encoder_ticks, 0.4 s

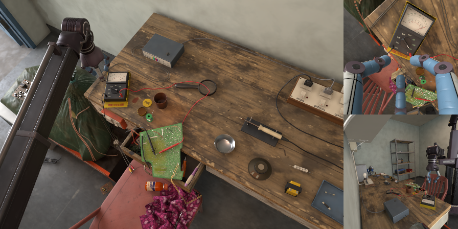R joints -68 264 264 0 -90 87, 413 899 182, 0 0 -100, 94 -33 0, 39, tips 0 -28 147, 24 13 147, -23 13 147. Torso joints 728. Camera 631 169 1059, 2 47 -88, 97 -22 -10
1274,264,264,2048,1026,3041,39,0,-28,147,24,13,147,-23,13,147,728

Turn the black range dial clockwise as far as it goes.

1245,248,247,2048,1026,3042,74,0,-45,147,39,22,147,-39,22,147,728
